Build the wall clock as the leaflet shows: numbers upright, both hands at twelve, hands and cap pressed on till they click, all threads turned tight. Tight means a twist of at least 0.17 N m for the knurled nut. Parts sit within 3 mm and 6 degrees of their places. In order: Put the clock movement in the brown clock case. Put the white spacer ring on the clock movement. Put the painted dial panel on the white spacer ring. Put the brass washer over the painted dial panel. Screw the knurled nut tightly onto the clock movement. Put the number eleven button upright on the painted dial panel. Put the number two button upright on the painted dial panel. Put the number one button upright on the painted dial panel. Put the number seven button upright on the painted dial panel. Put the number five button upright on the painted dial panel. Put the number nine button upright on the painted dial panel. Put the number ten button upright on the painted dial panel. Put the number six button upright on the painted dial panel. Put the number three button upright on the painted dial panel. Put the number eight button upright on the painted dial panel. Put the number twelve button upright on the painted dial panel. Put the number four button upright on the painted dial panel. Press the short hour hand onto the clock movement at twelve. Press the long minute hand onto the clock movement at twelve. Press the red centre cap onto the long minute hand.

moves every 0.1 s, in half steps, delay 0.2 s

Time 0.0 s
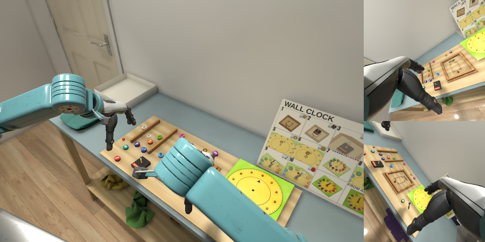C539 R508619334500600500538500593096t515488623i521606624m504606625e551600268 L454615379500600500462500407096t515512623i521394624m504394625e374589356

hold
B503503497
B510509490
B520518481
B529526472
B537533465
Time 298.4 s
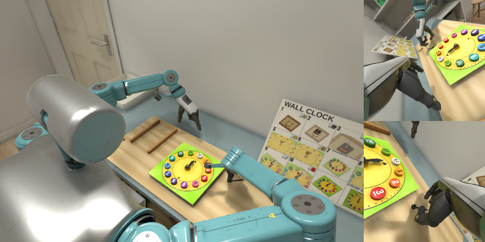C539 R543686396500600500533500594013t517527606i517567608m507544574e560613308 L504670455500600500418501557067t515509624i515397624m506457574e421623444

hold
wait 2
R501514504500494500500 Lt500490502i500510502
R502528506500488500500 Lt500485501i500516500
R504542505499488498500 Lt500485499i500516497
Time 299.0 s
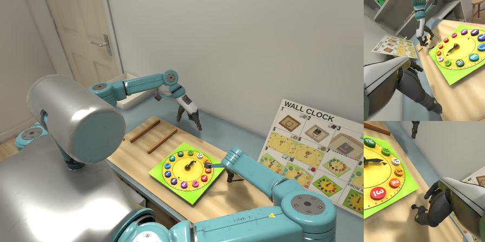C539 R543686396500600500533500594013t517527606i517567608m507544574e560613308 L504670455500600500418501557071t515512623i515395624m506457574e421623444

R502546503502490499500 Lt500489494i500512490
R501542502 Lt500490488i501511484
R500532500 Lt500489485i501510487
R500520500 Lt500490488i501509493
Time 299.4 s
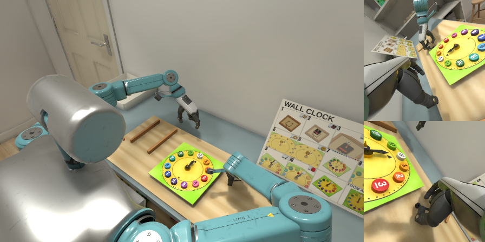C539 R543694397500600500525500597013t517527606i517567608m507544574e560617310 L504670455500600500418501557044t516495623i515415621m506457574e421623444

R500512500 Lt500494493i500503498
Li500503499
Lt501496499
Lt500498499i500503499
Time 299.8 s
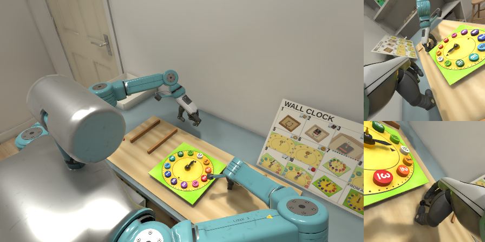C539 R543699397500600500525500597013t517527606i517567608m507544574e560620310 L504670455500600500418501557026t516482607i516426608m506457574e421623444

Lt500499500i500501500
Rt500503500i500497500 L500500500500498500500i500502500
Rt500505500i500495500 L500500500500492500500t500499500i500500501
L500500500500482500500i500502500
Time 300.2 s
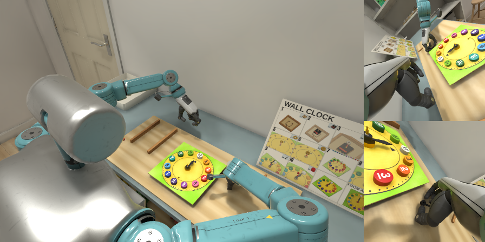C539 R543699397500600500525500597013t517527606i517567608m507544574e560620310 L504670455500600500417501556022t516480606i517428607m506457574e421623444

Ri500495500 L500500500500468500500t501495499i501504499m500500498
Ri500495500 L500500500500460500500t501499500i500499500m500500501
Rt500502500i500495500 L500498500500464500500m500500501
Ri501495500 L500500500500474500500
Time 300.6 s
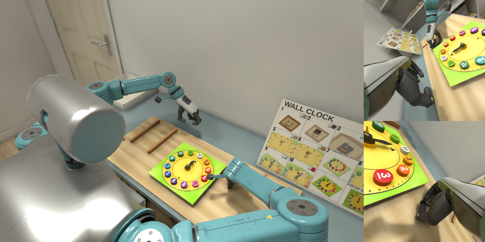C539 R543699397500600501525500597005t517532606i518561608m507544574e560620310 L504670455500600500409500541018t516477606i517431607m506457573e417623445

Rt500500499i500499499 L500500500499486498500
Rt501503498i501497498m500500498 L500500500500494500500
Rt501506496i501495496m500500497 L500500500500498500500
Rt501507497i501494497m500500497
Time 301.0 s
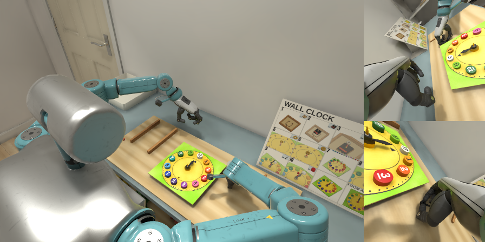C539 R543699397500600501525499597004t517532606i518558608m507544574e560620310 L504670455501600500403501526020t517478606i517428608m506457574e412622447

R500494500t500507497i501492496m500500497
R500486500t501507497m500500497
R498474501m500500497e498478504
R490466503500496500500m500500497e498472504
